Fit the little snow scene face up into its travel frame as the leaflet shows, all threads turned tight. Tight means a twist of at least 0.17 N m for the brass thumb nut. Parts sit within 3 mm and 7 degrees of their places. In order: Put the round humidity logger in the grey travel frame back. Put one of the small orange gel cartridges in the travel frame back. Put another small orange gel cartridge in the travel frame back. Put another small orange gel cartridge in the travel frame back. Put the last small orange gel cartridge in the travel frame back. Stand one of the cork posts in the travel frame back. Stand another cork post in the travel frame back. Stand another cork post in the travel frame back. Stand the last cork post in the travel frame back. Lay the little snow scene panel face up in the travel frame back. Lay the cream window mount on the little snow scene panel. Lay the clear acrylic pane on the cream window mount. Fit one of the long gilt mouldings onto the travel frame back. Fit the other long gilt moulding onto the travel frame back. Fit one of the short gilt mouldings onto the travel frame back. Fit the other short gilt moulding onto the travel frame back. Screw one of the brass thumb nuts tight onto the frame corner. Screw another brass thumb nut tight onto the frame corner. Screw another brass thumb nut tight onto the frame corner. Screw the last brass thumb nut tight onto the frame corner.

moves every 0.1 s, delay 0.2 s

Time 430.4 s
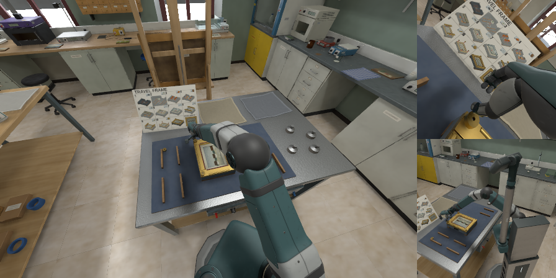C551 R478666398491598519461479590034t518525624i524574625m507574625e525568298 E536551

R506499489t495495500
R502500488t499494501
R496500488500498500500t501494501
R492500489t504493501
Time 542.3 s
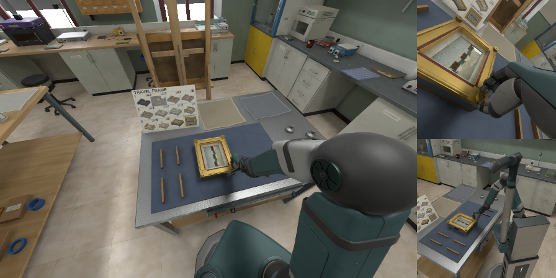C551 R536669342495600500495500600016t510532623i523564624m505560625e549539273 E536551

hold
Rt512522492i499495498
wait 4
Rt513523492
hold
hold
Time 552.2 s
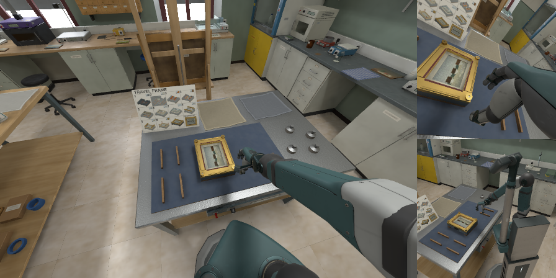C551 R539639330484599502511500599062t515508624i524585625m507586625e554529235 E536551

hold
hold
hold
hold
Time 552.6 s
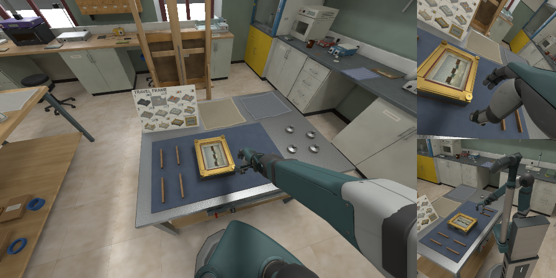C551 R539639330484599502511500599062t515508624i524585625m507586625e554529235 E536551

done
